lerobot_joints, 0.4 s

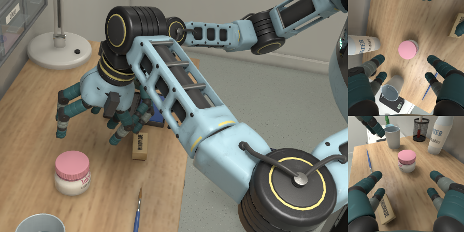R joints 32 18 -40 91 -113 51 -126, 546 60 92, 33 82 -47, 93 -38 0, 84, tips 19 -50 131, 19 50 131, -19 50 131, -19 -50 131. L joints 76 44 -68 97 -111 89 -112, 568 189 164, 32 -5 -95, -90 -34 -28, 75, tips 18 46 131, 19 -46 131, -19 -46 131, -19 46 131. Torso joints 815. Camera 422 755 691, 0 -77 -64, -99 -11 13
{"right_j1.pos": 32.4, "right_j2.pos": 17.9, "right_j3.pos": -40.3, "right_j4.pos": 91.3, "right_j5.pos": -113.5, "right_j6.pos": 50.5, "right_j7.pos": -125.6, "right_grip.pos": 76, "right_thumb_x.pos": 18.7, "right_thumb_y.pos": -50.2, "right_thumb_z.pos": 131.3, "right_index_x.pos": 18.6, "right_index_y.pos": 50.4, "right_index_z.pos": 130.7, "right_middle_x.pos": -18.6, "right_middle_y.pos": 50.5, "right_middle_z.pos": 130.9, "right_ring_x.pos": -18.6, "right_ring_y.pos": -50.1, "right_ring_z.pos": 131.0, "left_j1.pos": 75.6, "left_j2.pos": 44.1, "left_j3.pos": -67.8, "left_j4.pos": 96.9, "left_j5.pos": -111.4, "left_j6.pos": 88.7, "left_j7.pos": -112.0, "left_grip.pos": 67, "left_thumb_x.pos": 18.4, "left_thumb_y.pos": 45.6, "left_thumb_z.pos": 131.2, "left_index_x.pos": 18.6, "left_index_y.pos": -46.0, "left_index_z.pos": 131.3, "left_middle_x.pos": -18.6, "left_middle_y.pos": -46.1, "left_middle_z.pos": 131.0, "left_ring_x.pos": -18.6, "left_ring_y.pos": 46.2, "left_ring_z.pos": 130.7, "t1.pos": 814.9}

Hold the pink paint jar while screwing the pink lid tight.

{"right_j1.pos": 32.5, "right_j2.pos": 17.8, "right_j3.pos": -40.3, "right_j4.pos": 91.2, "right_j5.pos": -113.5, "right_j6.pos": 50.6, "right_j7.pos": -125.5, "right_grip.pos": 75, "right_thumb_x.pos": 18.8, "right_thumb_y.pos": -50.5, "right_thumb_z.pos": 131.1, "right_index_x.pos": 18.6, "right_index_y.pos": 50.6, "right_index_z.pos": 130.9, "right_middle_x.pos": -18.6, "right_middle_y.pos": 50.7, "right_middle_z.pos": 130.9, "right_ring_x.pos": -18.6, "right_ring_y.pos": -49.9, "right_ring_z.pos": 131.1, "left_j1.pos": 73.5, "left_j2.pos": 53.3, "left_j3.pos": -67.1, "left_j4.pos": 114.4, "left_j5.pos": -120.9, "left_j6.pos": 82.6, "left_j7.pos": -103.1, "left_grip.pos": 67, "left_thumb_x.pos": 18.4, "left_thumb_y.pos": 45.6, "left_thumb_z.pos": 131.2, "left_index_x.pos": 18.6, "left_index_y.pos": -46.2, "left_index_z.pos": 131.4, "left_middle_x.pos": -18.6, "left_middle_y.pos": -45.8, "left_middle_z.pos": 131.0, "left_ring_x.pos": -18.6, "left_ring_y.pos": 45.9, "left_ring_z.pos": 130.7, "t1.pos": 814.6}
